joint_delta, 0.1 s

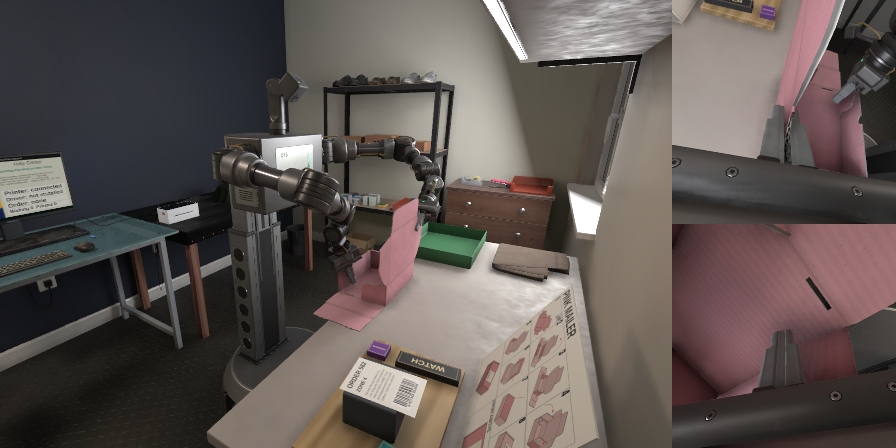R joints 86 8 -120 116 -53 -30 38, 410 -32 796, 20 22 -96, -43 -86 -29, 0. L joints 94 45 -111 95 -24 32 -114, 567 152 979, 2 -81 -58, -100 -3 1, 3. Torso joints 730. Base. Camera 978 -995 1374, -53 79 -31, 83 55 0

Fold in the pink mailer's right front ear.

R501531499488518515450500 L500499501503500489505498 B500500500
